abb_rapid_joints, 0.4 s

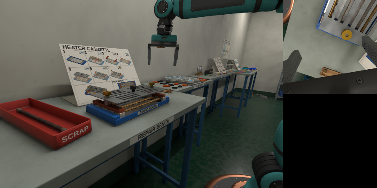R joints -38 -9 100 0 89 64, 453 311 196, 0 0 -100, 44 90 0, 110. Camera -136 673 217, 89 -39 -25, -40 -92 3
MoveAbsJ [-38.5,-9.4,100.2,0.0,88.9,64.3], vmax, fine, tool0;
g_MoveTo 109.7;

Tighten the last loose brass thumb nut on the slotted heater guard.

MoveAbsJ [-38.4,-19.7,107.9,0.1,91.7,64.2], vmax, fine, tool0;
